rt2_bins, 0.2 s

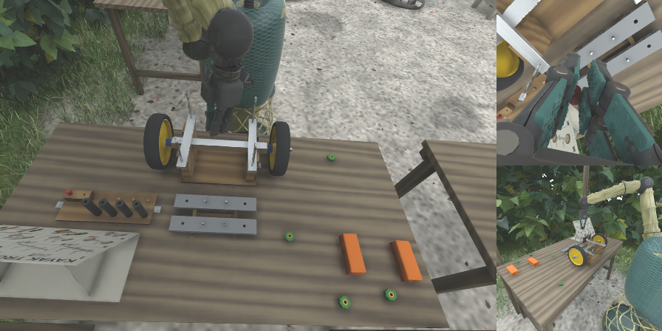R 696 -139 313, 8 -15 -99, 87 49 0, 11. Base. Camera 1142 -130 768, -57 11 -82, 9 99 8

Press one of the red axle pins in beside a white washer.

0 117 173 128 127 128 104 255 128 128 128
